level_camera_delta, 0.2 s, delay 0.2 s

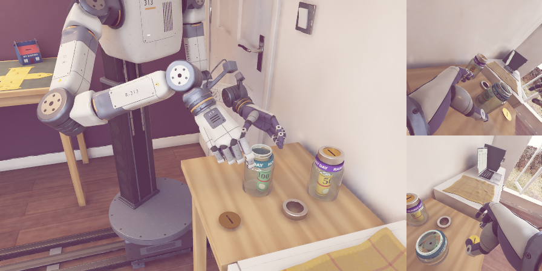R 88 394 576, 40 91 9, 37 -7 -93, 39, tips 15 10 115, 15 84 116, 7 43 74, -10 40 66, -21 39 60. L 171 458 776, -20 31 -93, -98 0 21, 96, tips 15 10 123, 21 -104 124, 4 -104 125, -12 -105 122, -28 -103 103. Camera 557, 0 50 87, 100 0 0

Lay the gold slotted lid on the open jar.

R484540475485446519501t500500500i500500500m499500500r501500500l500500500 L494510468500499500500t500500500i500500500m500500500r500500500l500500500
